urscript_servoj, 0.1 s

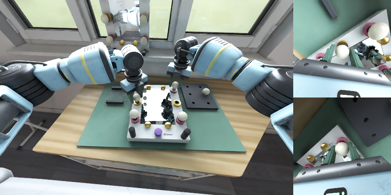R joints 122 15 -87 57 -92 92 65, 657 -127 92, 0 0 -100, -40 -91 0, 38. L joints 122 22 -87 88 89 -92 -68, 550 80 90, 0 0 -100, 72 -69 0, 47. Torso joints 319. Base. Camera 220 6 458, 67 5 -74, 7 -100 0
servoj([2.1311, 0.2619, -1.5121, 0.9891, -1.6094, 1.6112, 1.1427]) # right
rq_move(166) # right
servoj([2.1211, 0.3834, -1.5181, 1.5397, 1.5488, -1.6114, -1.1812]) # left
rq_move(147) # left
set_torso([0.319])
set_base([0.000, 0.000, 0.0000])

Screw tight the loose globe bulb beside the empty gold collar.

servoj([2.1276, 0.2590, -1.5090, 0.9854, -1.6186, 1.6167, 1.5865]) # right
rq_move(174) # right
servoj([2.1128, 0.3832, -1.5070, 1.5406, 1.5396, -1.6189, -0.7098]) # left
set_base([0.000, 0.000, 0.0001])
